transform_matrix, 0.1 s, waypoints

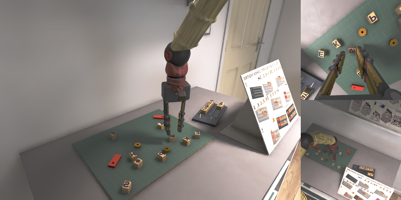R 616 -162 71, 0 -1 -100, 68 74 -1, 34. Base. Camera 307 345 445, 59 -70 -40, -77 -64 -1
matrix: -0.737 0.675 0.003 0.616 0.675 0.737 -0.015 -0.162 -0.012 -0.009 -1.000 0.071; gripper: 0.034
base: 0.000 0.000 0.000

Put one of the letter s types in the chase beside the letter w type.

matrix: -0.743 0.670 0.003 0.616 0.670 0.743 -0.009 -0.159 -0.008 -0.004 -1.000 0.070
base: 0.001 0.000 0.001
